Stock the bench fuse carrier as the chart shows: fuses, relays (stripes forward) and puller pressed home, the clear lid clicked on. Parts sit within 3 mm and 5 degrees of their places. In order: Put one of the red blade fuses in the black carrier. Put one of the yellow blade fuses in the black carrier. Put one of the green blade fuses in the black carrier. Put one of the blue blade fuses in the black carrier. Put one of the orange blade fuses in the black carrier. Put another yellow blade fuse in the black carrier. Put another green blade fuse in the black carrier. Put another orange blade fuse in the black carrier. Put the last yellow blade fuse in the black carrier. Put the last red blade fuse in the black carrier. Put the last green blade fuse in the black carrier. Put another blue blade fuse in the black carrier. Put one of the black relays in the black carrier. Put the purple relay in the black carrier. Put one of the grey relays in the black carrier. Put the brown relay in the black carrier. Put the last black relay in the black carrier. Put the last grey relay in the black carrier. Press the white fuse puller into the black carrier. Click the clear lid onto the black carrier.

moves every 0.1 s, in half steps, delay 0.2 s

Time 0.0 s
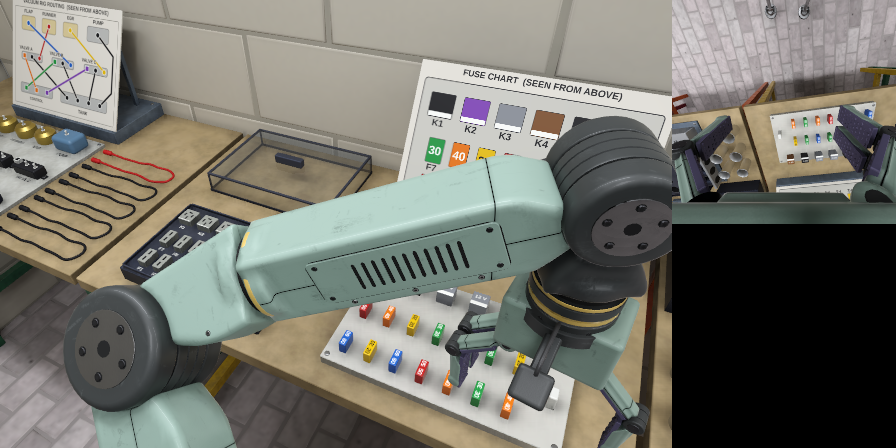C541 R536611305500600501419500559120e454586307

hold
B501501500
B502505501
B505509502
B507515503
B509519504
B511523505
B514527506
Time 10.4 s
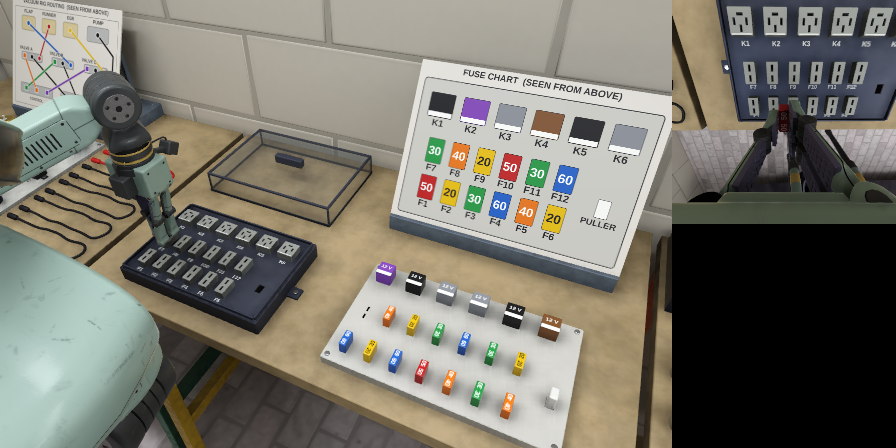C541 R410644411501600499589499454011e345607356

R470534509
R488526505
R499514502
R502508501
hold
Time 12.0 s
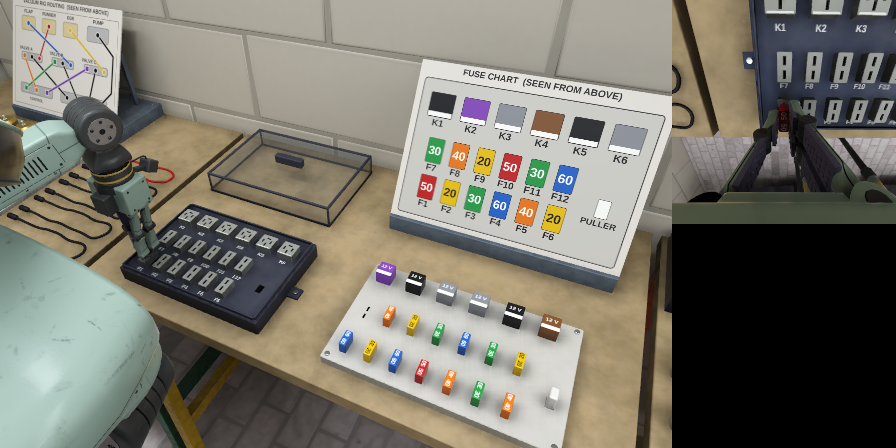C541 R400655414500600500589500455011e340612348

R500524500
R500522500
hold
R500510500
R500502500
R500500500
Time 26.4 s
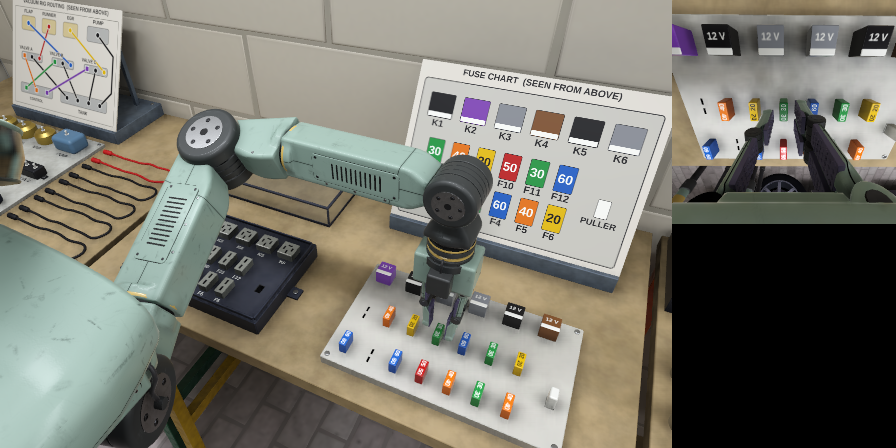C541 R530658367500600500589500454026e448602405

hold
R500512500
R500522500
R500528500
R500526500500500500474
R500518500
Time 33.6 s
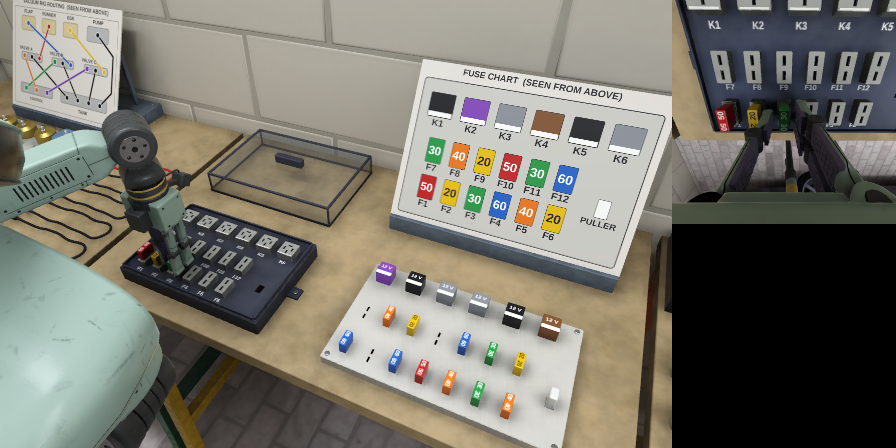C541 R416657406500600500589500454026e343610354

R547458475
R574472463
R590486455
R593494452e539484566
R594498451e544506587
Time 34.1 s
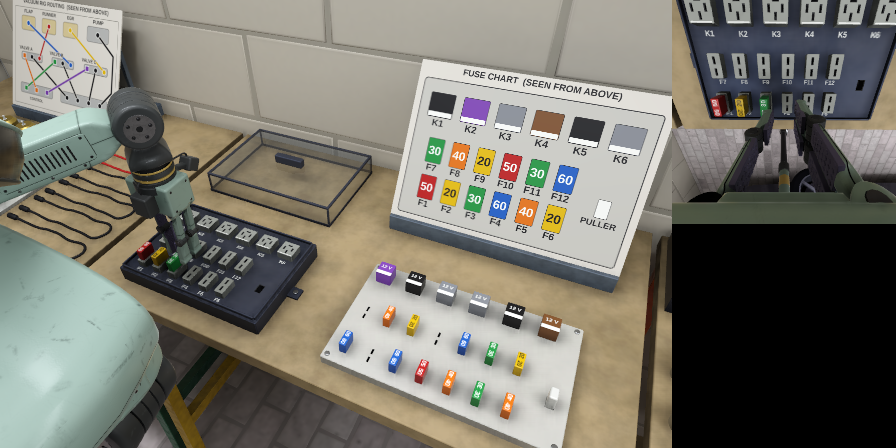C541 R425646401500600500589500454026e347602357

R596500451e554504590
R596502451e567496588
R597500450e578494587
R594500451498500499500e589500588
R593500452e599506587
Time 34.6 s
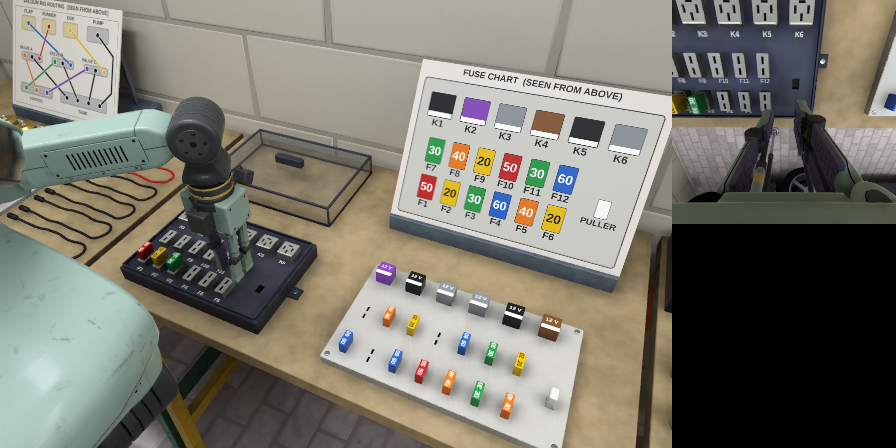C541 R447646389499600501589501454026e361598378

R593502452e607506580
R596502451e618506572
R593508452e616500555
R590518455e617510549
R575532461e601514536
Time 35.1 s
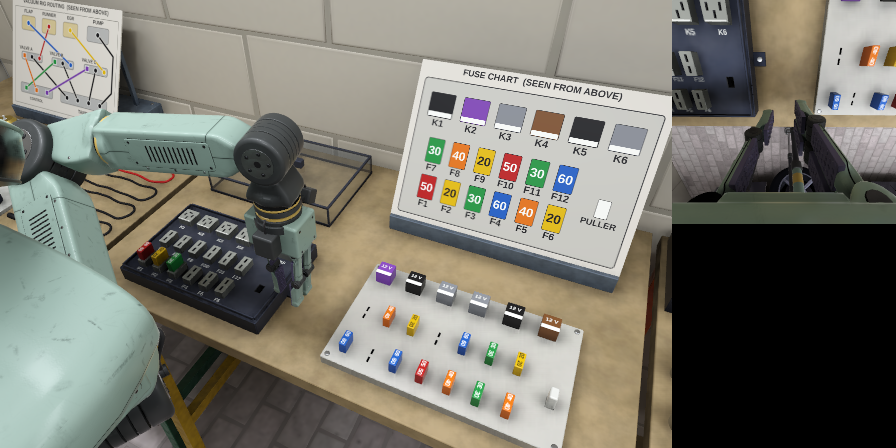C541 R475646375499600500589501454026e389598399

R559542470e582528530
R536544483e554542526
R515538492e526538519
R505526498e509522509
R501516498
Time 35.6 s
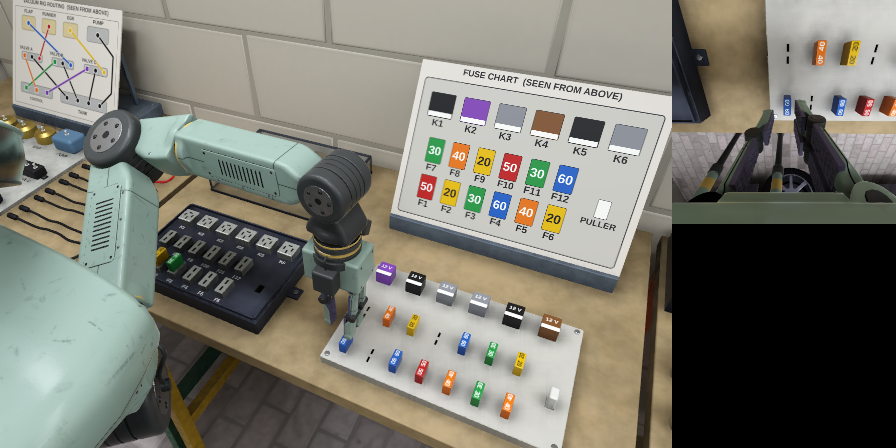C541 R492654365499600500589501454026e414603408

R500508500
hold
hold
hold
R500512500
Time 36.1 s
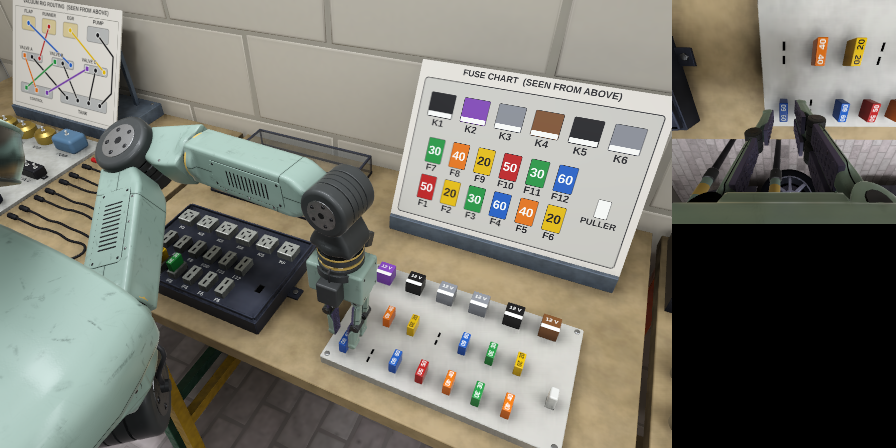C541 R493658365500600500589500454026e415606409

R498522499
R498528499
R500526500500500500474
R500518500
R500510500
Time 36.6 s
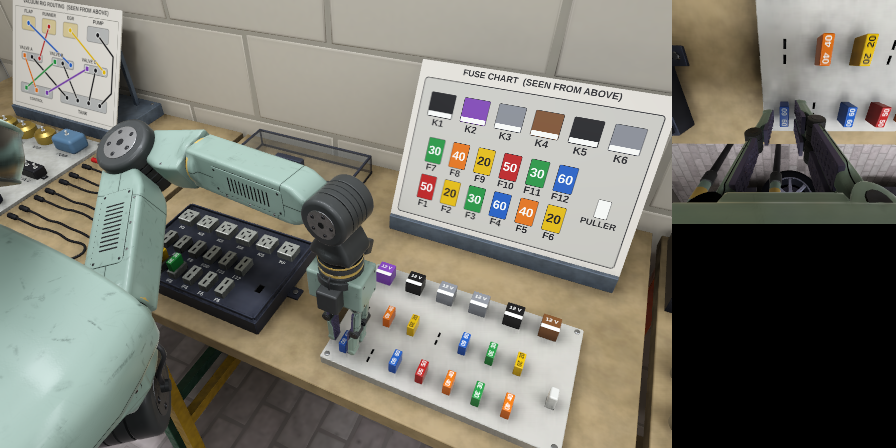C541 R493662365500600500589500454026e415608410

hold
hold
hold
hold
hold
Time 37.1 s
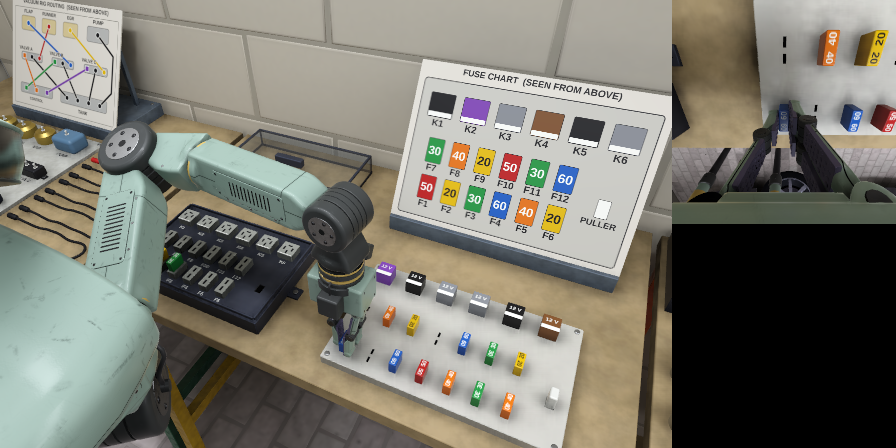C541 R493664365500600500589500454012e415609410

R500488500
R499472502
R495446504
R487426507
R463422519
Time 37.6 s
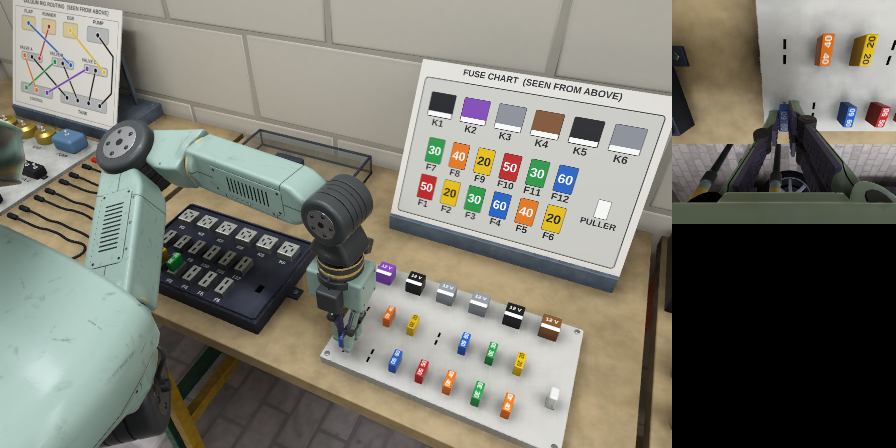C541 R493660365500600500589500454011e415607410

R436432531e430504487
R416454543
R408476549e391518471
R403492550e378506453
R401498549e374498435
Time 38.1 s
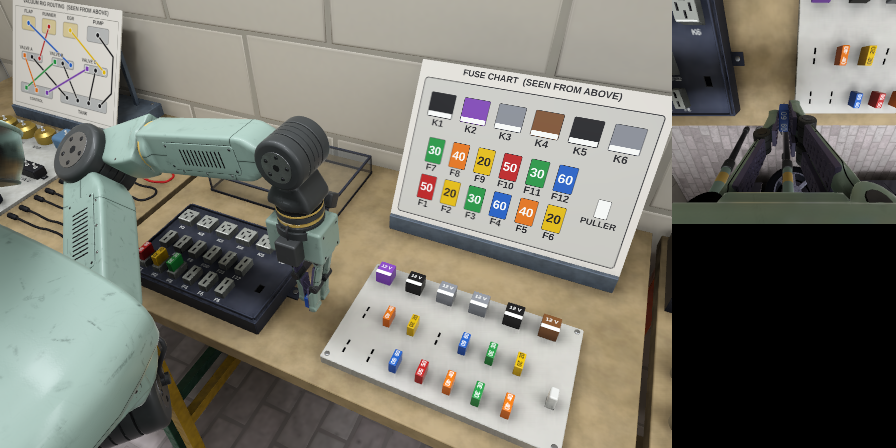C541 R478644373501600500589499454011e400606406

R400500551e378498423
R400500551e388502417
R400500551e398496407
R399502553e406488396
R403504550e421488397
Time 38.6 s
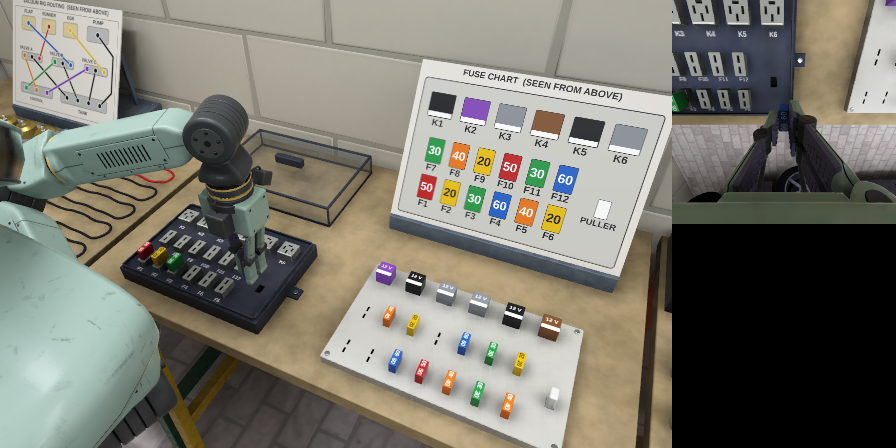C541 R455643385501600500589499454011e369608390

R406510549e437500410
R415520545e450512428
R428528537e463506437
R453534525502500501500e476504456
R475536514
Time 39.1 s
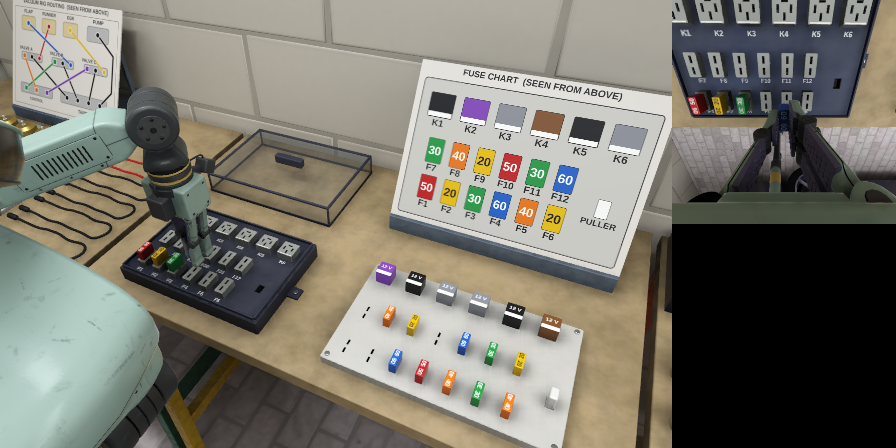C541 R429646399500600499589499454011e349608366

R493526505
R499516502
R500506500
R500504500
hold
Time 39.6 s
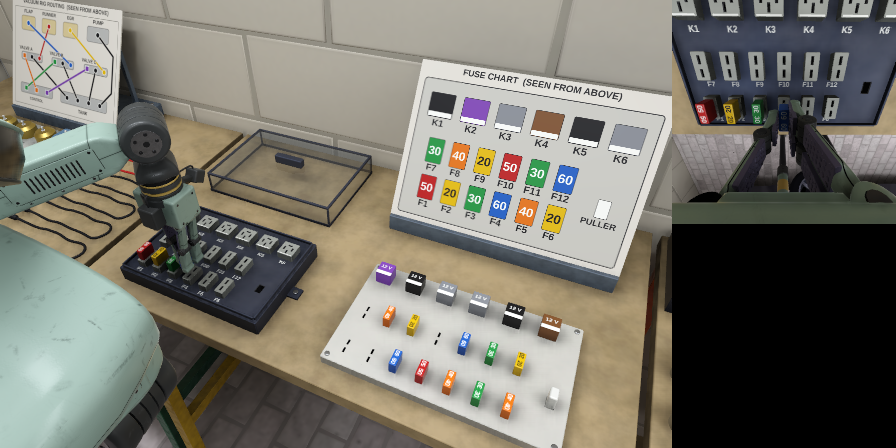C541 R424653401500600500589500454011e345610360

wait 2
R500502500
R500506500
R500510500
R500514500
R500518500
